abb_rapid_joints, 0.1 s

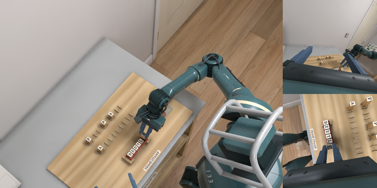R joints 52 50 -59 121 -106 78 -11, 402 -124 99, 12 38 -92, 96 -30 0, 19. L joints 8 24 16 139 -102 67 -13, 412 167 314, 64 -76 -7, -75 -65 10, 110. Torso joints 386. Base. Camera 224 457 1628, 15 -44 -89, -94 -34 1
T_ROB_R: MoveAbsJ [51.5,50.1,-59.0,120.9,-106.3,78.2,-10.7], vmax, fine, tool0;
T_ROB_R: g_MoveTo 18.8;
T_ROB_L: MoveAbsJ [7.6,23.9,15.8,139.4,-102.1,67.2,-13.2], vmax, fine, tool0;
T_ROB_L: g_MoveTo 110.0;
Set_torso [385.5];
Set_base [0.0,0.0,0.0];

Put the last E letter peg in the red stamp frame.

T_ROB_R: MoveAbsJ [50.8,50.1,-59.4,120.6,-107.0,77.5,-11.1], vmax, fine, tool0;
T_ROB_R: g_MoveTo 0.0;
Set_base [-0.1,0.0,0.0];
